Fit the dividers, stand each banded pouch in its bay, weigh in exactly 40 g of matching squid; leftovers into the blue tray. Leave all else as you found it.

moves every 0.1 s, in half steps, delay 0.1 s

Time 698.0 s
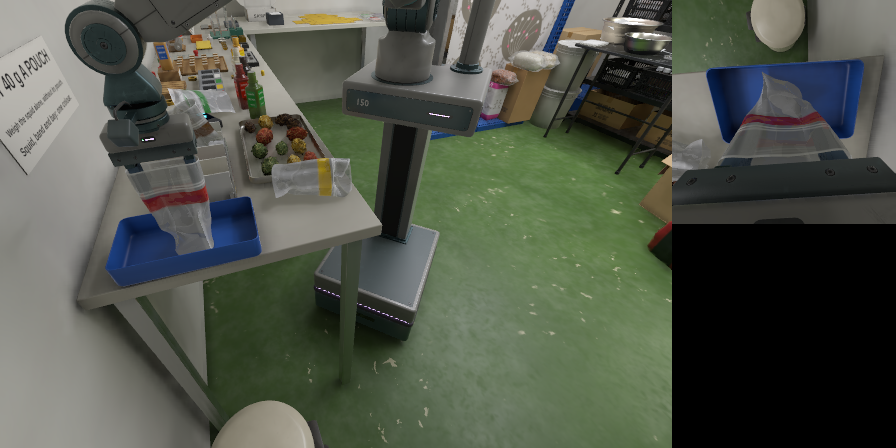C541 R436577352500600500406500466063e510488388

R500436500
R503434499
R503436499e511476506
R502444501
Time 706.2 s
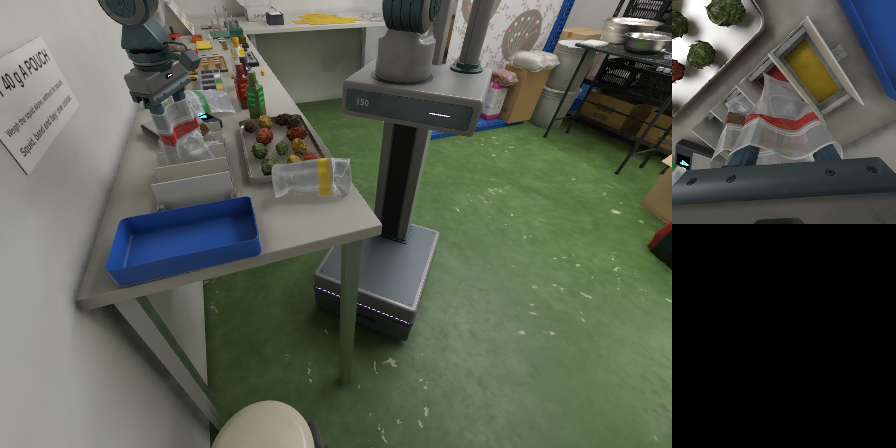C541 R419571403496599510474509404053e497469406

R500500500500500500467
hold
hold
hold
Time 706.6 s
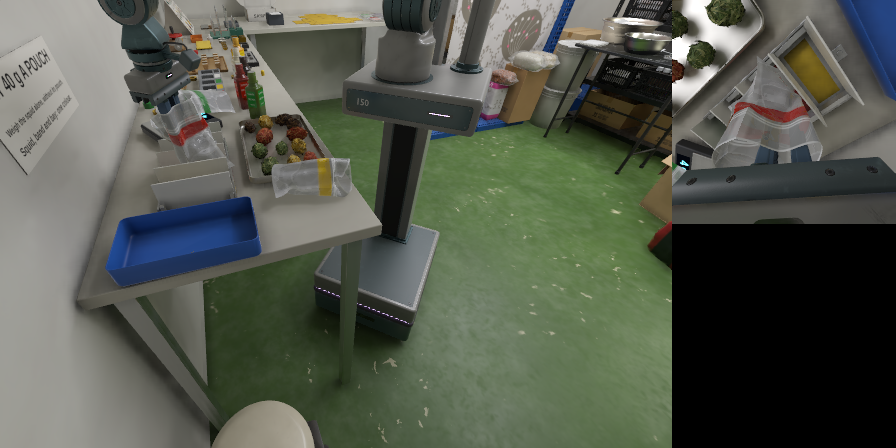C541 R419571403496599510474509404012e497469406

R500500500500508500500
R500500500497524501500
R502502501496534500500
R502502501496538500500
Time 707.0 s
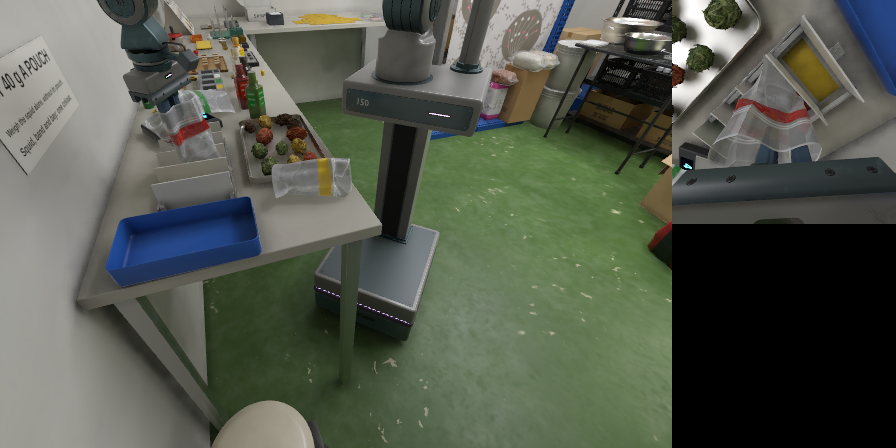C541 R419571403497599510468508406012e497470406

R502502501496538500500
R502500501496540500500
R502500501496540500500
R502502501496538500500
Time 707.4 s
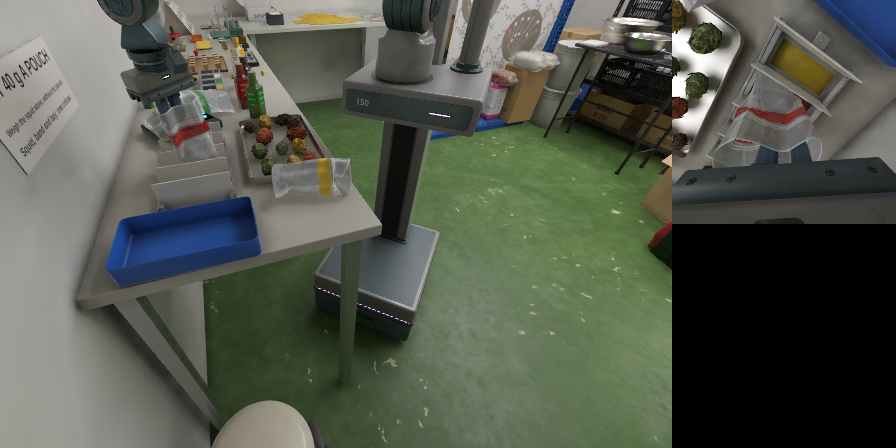C541 R419571403499600507443505418012e497471405

R502502501496538500500e503508491
R502502501496538500500
R502502501496538500500
R503502499496538500500
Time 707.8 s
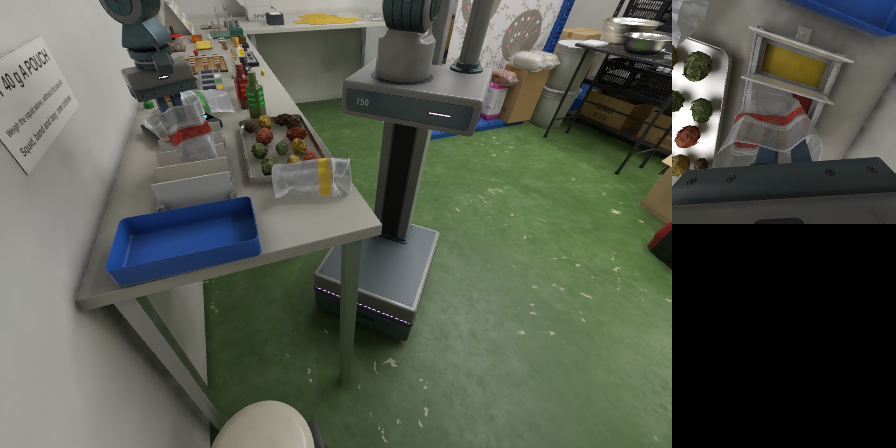C541 R420572403500600504423502436012e497472403

R502500501496538500500
R500500500496538500500
R500500500497530501500
R500502500497516501500
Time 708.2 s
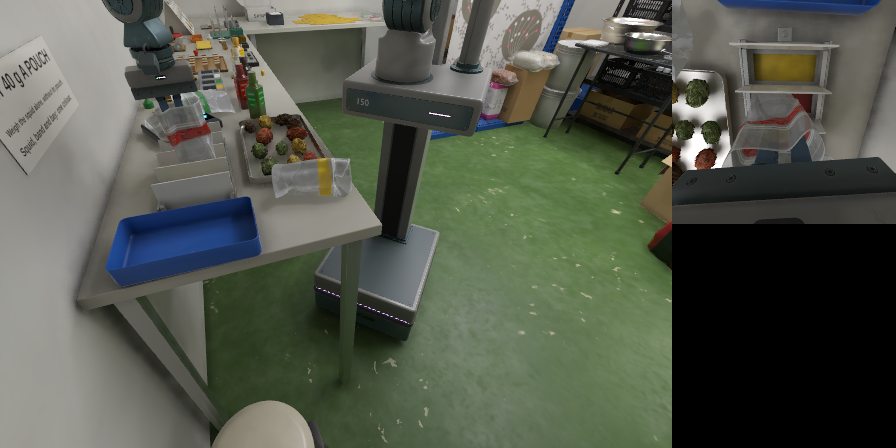C541 R420572403500600501409500459012e498472403

hold
R499500502500500500500
hold
hold
